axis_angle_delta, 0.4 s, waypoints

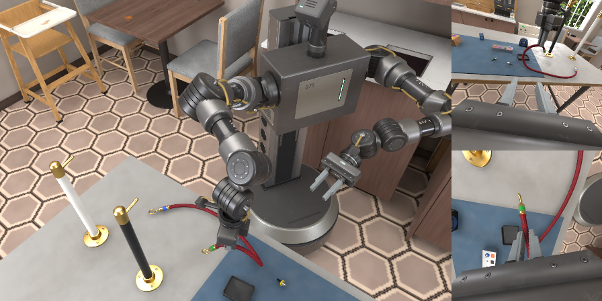R 532 -521 130, -3 -7 -100, -82 57 -2, 11. L 476 -211 135, 33 -89 -31, -94 -34 0, 36. Camera 980 -665 969, -66 22 -72, 35 94 -4

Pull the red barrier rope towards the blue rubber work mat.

right position: -1.7 0.5 -4.7; rotation: 0.16 0.07 -0.99 30.9; gripper: 0.0
left position: 0.0 0.0 0.0
